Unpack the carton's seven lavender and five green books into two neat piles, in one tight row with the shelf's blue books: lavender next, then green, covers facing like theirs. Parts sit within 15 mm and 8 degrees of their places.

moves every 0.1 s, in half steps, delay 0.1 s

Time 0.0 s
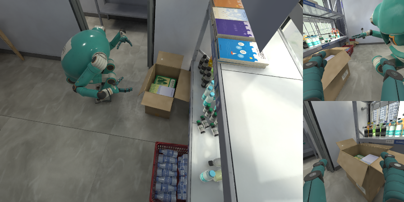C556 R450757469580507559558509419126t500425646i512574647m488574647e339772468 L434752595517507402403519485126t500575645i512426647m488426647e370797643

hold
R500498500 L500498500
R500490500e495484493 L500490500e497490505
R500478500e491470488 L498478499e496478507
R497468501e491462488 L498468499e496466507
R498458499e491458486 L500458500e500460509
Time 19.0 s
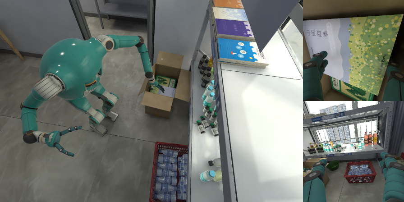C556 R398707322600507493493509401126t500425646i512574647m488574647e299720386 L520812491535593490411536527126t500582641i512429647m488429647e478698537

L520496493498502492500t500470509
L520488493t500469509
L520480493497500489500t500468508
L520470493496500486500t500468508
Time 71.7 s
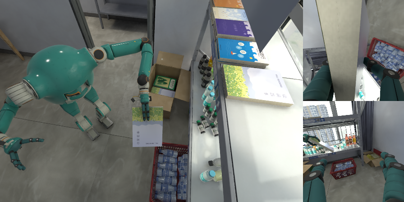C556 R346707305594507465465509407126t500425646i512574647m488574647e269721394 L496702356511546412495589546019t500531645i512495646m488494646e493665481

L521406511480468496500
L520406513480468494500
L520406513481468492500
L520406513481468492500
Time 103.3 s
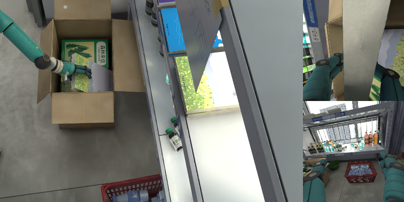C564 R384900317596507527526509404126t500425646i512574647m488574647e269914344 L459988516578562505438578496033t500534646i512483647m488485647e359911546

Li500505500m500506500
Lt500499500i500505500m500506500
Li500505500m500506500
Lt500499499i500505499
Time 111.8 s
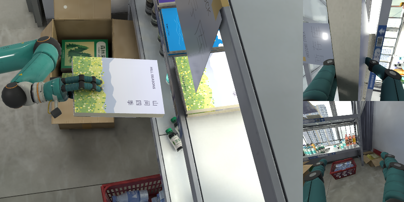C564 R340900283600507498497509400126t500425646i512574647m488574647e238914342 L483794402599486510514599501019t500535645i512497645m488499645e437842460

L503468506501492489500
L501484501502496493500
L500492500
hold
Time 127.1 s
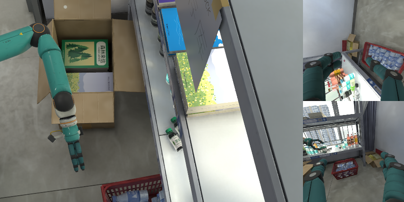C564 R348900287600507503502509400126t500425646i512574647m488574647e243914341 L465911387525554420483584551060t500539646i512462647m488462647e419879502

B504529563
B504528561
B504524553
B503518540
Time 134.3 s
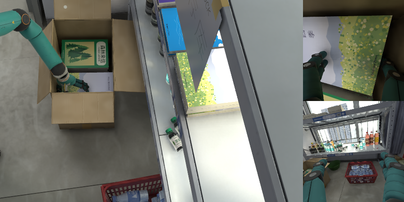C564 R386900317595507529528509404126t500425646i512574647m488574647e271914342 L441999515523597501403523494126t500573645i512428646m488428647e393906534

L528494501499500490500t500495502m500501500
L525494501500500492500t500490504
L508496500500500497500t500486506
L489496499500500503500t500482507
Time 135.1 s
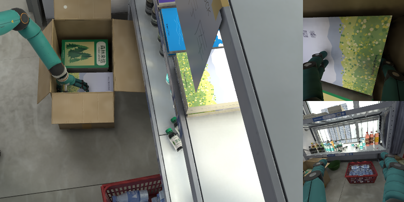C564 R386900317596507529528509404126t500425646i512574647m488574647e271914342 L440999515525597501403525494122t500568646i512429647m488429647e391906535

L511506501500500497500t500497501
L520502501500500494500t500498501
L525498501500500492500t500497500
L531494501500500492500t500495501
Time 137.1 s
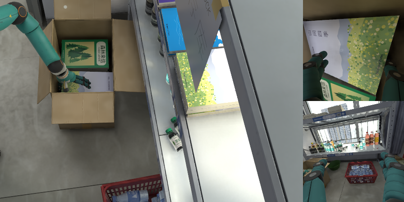C564 R386900317595507529528509404126t500425646i512574647m488574647e271914342 L443999516531595502405531495126t500579643i512429647m488429646e389901539

L533426500501500480500t500462507
L534424499501500475500t500461507
L534434499500500470500t500460507
L534444499500502467500t500460506
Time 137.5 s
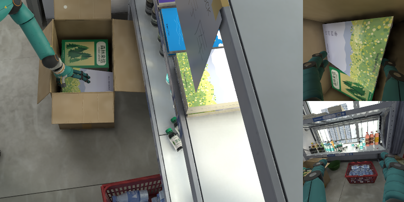C564 R386900317595507529528509404126t500425646i512574647m488574647e271914342 L443999516540592503408540495126t500577644i512429647m488429647e385894546

L534450499502502466500t500460506
L534452499500500465500t500460506
L536454497500500465500
L536456497500500465500t500462505e471510507
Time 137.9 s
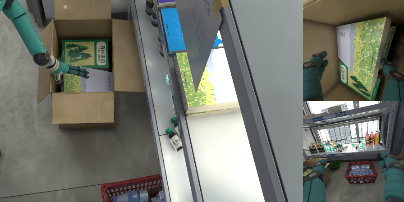C564 R386900317596507529528509404126t500425646i512574647m488574647e271914342 L444994516555583503417555495124t500570646i512429647m488429647e376891552

L533460497500500465500
L503470497501500472500t500492500
L500466497501500469500t500502500
L497468497500500467500t500507500
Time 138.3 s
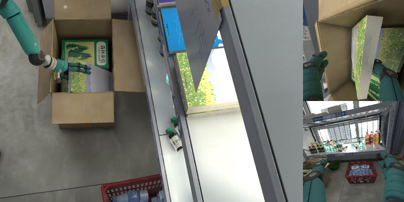C564 R386900317596507529528509404126t500425646i512574647m488574647e271914342 L448987516570571504429571496097t500544650i512429647m488429647e372892553

L496468496502502466500t500509499
L497466497502502466500t500510499
L500464497502500466500t500512498
L503464497502500466500t500512497
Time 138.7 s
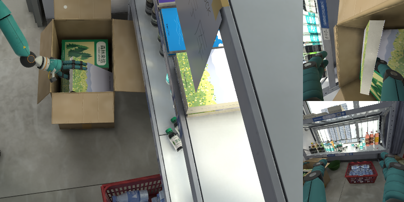C564 R386900317595507529528509404126t500425646i512574647m488574647e271914342 L447979516585552505448585497114t500561648i512429647m488429647e361897553

L503466497502502466500t500509497
L501472499501502469500t500505498e475526487
L501484499501500480500t500501500e489516491
L500494497500500492500t500498501
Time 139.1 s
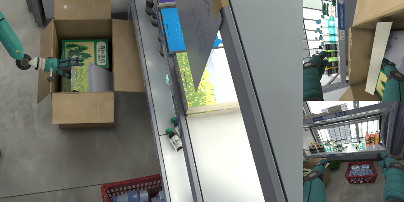C564 R386900317595507529528509404126t500425646i512574647m488574647e271914342 L448973516595531505469595498126t500577644i512429647m488429647e353903551

L501498499t500495502
Lt500493503
L503500500500500500500t500494503i500504500m500504500
L503504500500500506500i500512500m500512500
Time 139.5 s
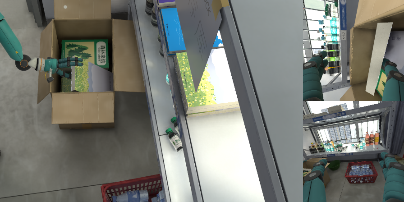C564 R386900317595507529528509404126t500425646i512574647m488574647e271914342 L448972516595530505470595498126t500577644i512429647m488429647e353904550

L506510500499500511500t500496502i500512500m500512500
L508512500499500511500i500511500m500511500
L508512500501500513500t500497501i500511500m500511500
L507512502499500514500i500512500m500512500
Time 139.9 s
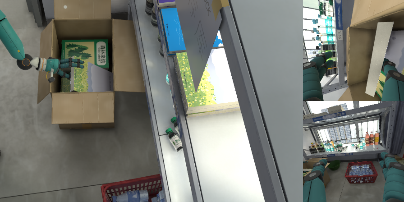C564 R386900317596507529528509404126t500425646i512574647m488574647e271914342 L448975516593537505463593498116t500577644i512443647m488443647e354903551

L507512502498500513500i500511500m500512500
L508512500499500511500i500512500m500512500
L508512500501500513500i500512500m500512500
L507512502499500514500i500512500m500512500
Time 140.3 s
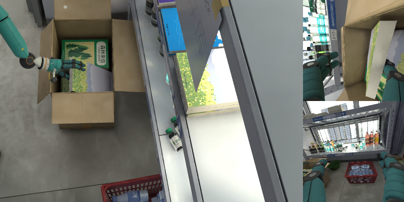C564 R386900317596507529528509404126t500425646i512574647m488574647e271914342 L450978516589546505454589497102t500576644i512457647m488458647e358901552

L507514502499500514500i500512500m500512500
L507514502499500514500t500493502i500500499m500500499
L510512502499500514500t500483503i500502499m500502499
L507514502499500514500t500472504i500509498m500509498
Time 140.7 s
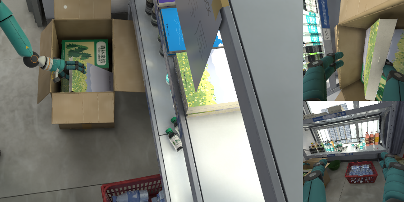C564 R386900317596507529528509404126t500425646i512574647m488574647e271914342 L451981516583555504445583496089t500573645i512467646m488467646e362899552

L507514502501500513500t500464503i500518496m500518496
L507512502502500514500t500469501i500517496m500517496
L510512502501500513500t500473498i500522494m500522494
L515516502500500508500t500474492i500518495m500518495
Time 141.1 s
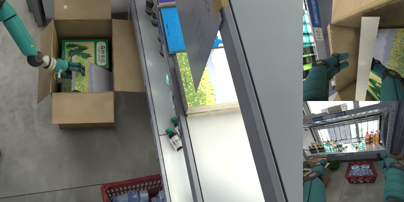C564 R386900317596507529528509404126t500425646i512574647m488574647e271914342 L452984516577563504437578497040t500541648i512483643m488483643e366897552

L520524504t500473489i500522495m500522495e519512488
L527530503t500495499i500480507m500480507e518524484
L531536501i500476506m500475506e515532478
L524526503t500497502i500474504m500473504
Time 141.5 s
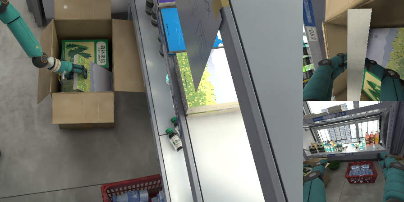C564 R386900317596507529528509404126t500425646i512574647m488574647e271914342 L457991516576565504435576496031t500529645i512481646m488481646e371901549

Li500490501m500489501
Li500500499m500500499
L501500499t500495499i500504499m500505499
L503502500t500497499i500505499
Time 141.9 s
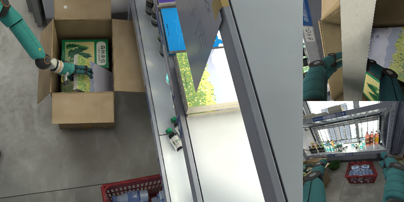C564 R386900317596507529528509404126t500425646i512574647m488574647e271914342 L458992516576565504435576496042t500530646i512471647m488470647e371902548

L511510501t500498499i500505500m500505500
L517518501m500505500
L514514501t500499499i500504500m500505500
L506504500t500499500i500504500m500505500
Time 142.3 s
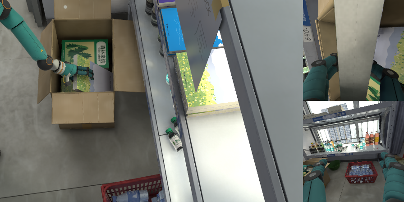C564 R386900317596507529528509404126t500425646i512574647m488574647e271914342 L460994516576565504435576496038t500531646i512476646m488476646e372904546

Lt500499500i500504500m500505500
Lt500499500i500504500m500505500
Li500504500m500505500
Lt500499499i500504500m500505500
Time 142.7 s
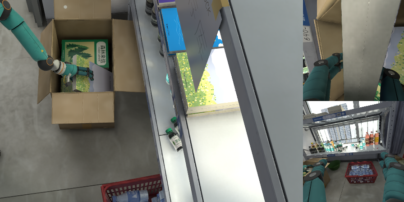C564 R386900317596507529528509404126t500425646i512574647m488574647e271914342 L460995516576565504435576496036t500534646i512480646m488482646e372904546

Li500504500m500505500
L503496500t500499499i500504500m500505500
Lt500499500i500504500m500505500
Lt500499500i500504500m500505500
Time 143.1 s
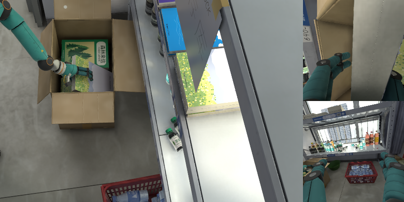C564 R386900317596507529528509404126t500425646i512574647m488574647e271914342 L460994516576565504435576496035t500538646i512485646m488487647e372904546

Lt500499500i500504500m500505500
Lt500499500i500504500m500505500
Lt500499500i500504500m500505500
L500498500t500499500i500505500m500504500
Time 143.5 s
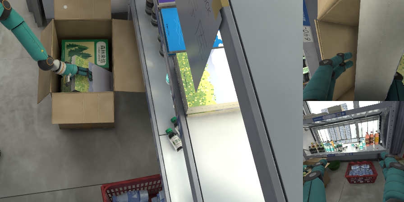C564 R386900317596507529528509404126t500425646i512574647m488574647e271914342 L460994516576565504435576496031t500540646i512490646m488493647e372904546

L500498500t500499500i500505500
Lt500499500i500505500
Lt500492499i500503498m500505498
L500498500t500481496i500509494m500512494
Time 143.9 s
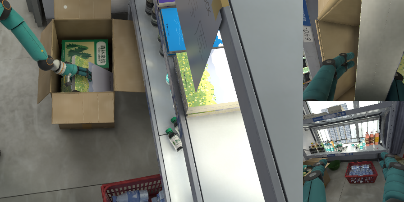C564 R386900317596507529528509404126t500425646i512574647m488574647e271914342 L460994516576565504435576496028t500541646i512495647m488496647e372904546

Lt500471493i500515491m500518490
L500494500t500471491i500515491m500516490
L492476500t500470491i500514493m500519489
L483454499i500514493
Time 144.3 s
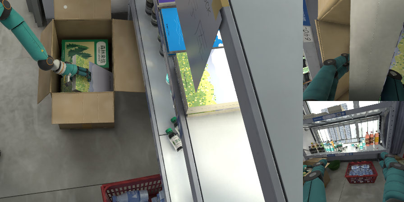C564 R386900317596507529528509404126t500425646i512574647m488574647e271914342 L460994516576565504435576496019t500536645i512500643m488500645e372904546

L482436501t500471491i500515492
L483418499t500472492i500517491m500521488e501436531
L489406499500500497500i500518490m500522487e506424530
L493398498e507416526
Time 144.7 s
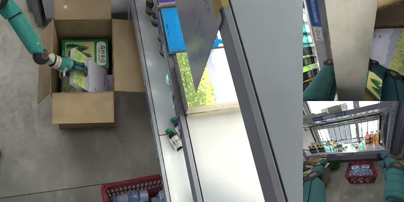C564 R386900317595507529528509404126t500425646i512574647m488574647e271914342 L456979516576565504435576496019t500535645i512498645m488499646e371893552

L496392501500500494500e510408520
L497390500e512404513
L497392497502500496500e515392508
L499396490502504496500
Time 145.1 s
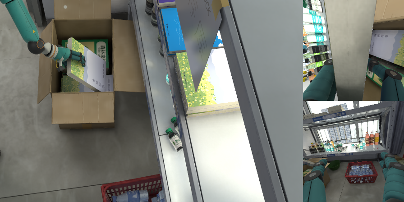C564 R386900317596507529528509404126t500425646i512574647m488574647e271914342 L456956516577564504436577496019t500535645i512499645m488500646e373873557

L505410476500510494500
L510426458500518494500
L514444438499526496500
L519456426499532496500
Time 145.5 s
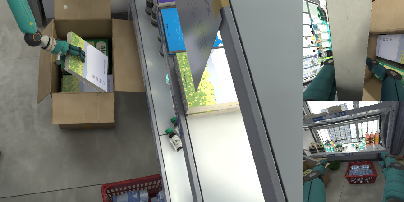C564 R386900317596507529528509404126t500425646i512574647m488574647e271914342 L457939509578562496438579503019t500535645i512498645m488500646e377853556

L522462420500534494500
L521462419502536496500
L521462419500536497500
L522462418499536496500
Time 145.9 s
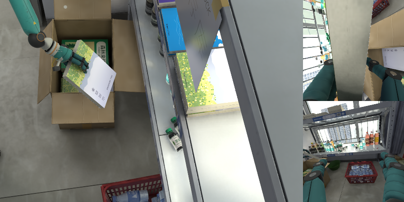C564 R386900317596507529528509404126t500425646i512574647m488574647e271914342 L462930491576560475443580519019t500535645i512499645m488500646e378854555

L522462418499536496500e526520493
L521462419499536496500e533510489
L522460418497538497500i500518489m500522486
L521462419497538497500
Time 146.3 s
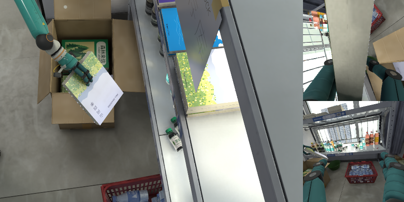C564 R386900317596507529528509404126t500425646i512574647m488574647e271914342 L467922470566558452453581533019t500535645i512499645m488500646e386859553

L522456418497536494500
L522460418497536497500
L522460420497536497500e555486466
L521460425497534497500
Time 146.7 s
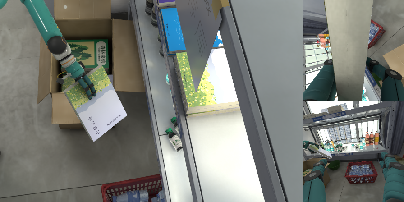C564 R386900317595507529528509404126t500425646i512574647m488574647e271914342 L471915454554556437463583542019t500535645i512499645m488500646e394860548

L512470451497522497500
L504484483497510497500
hold
hold
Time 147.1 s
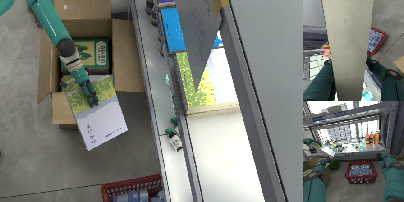C564 R386900317595507529528509404126t500425646i512574647m488574647e271914342 L474911445545555429470584546019t500535645i512499645m488500646e402859543

hold
L499494499
Lt500472492i500518488m500522485 B500498497
B499493486
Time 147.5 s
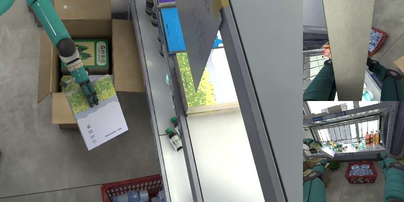C564 R386900317596507529528509404126t500425646i512574647m488574647e271914342 L474911445545554429470584546019t500535645i512499645m488500646e402859543

B497486471
B494479455
B493473445
B493471439
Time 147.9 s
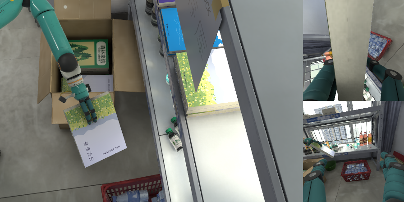C564 R372900304598507519518509402126t500425646i512574647m488574647e262914340 L472911422538554425475584548019t500535645i512499645m488500646e409859530

B493471440
L500496503 B494475447
B495480459
B497488474
